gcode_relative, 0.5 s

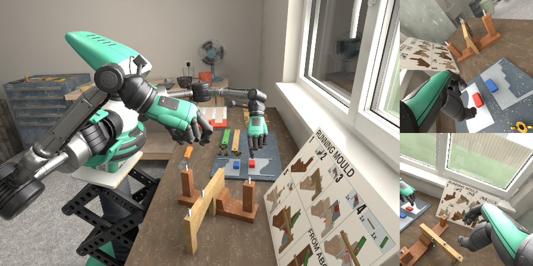R 449 -350 1168, 12 34 -93, 99 1 13, 36, tips 15 21 124, 24 72 125, 6 72 126, -10 41 66, -22 39 60. L 593 44 935, 1 0 -100, 1 100 0, 36, tips 15 -11 124, 15 -82 125, 6 -44 74, -10 -40 66, -22 -39 60. Base. Camera 583 -863 1413, -20 89 -40, 98 19 -6

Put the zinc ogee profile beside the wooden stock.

T1 G91 G1 X0.3 Y-0.3 Z-0.2
T2 G91 G1 X0.4 Y-0.2 Z-24.7 A-0.4 B0.6 C-0.2 S36.7
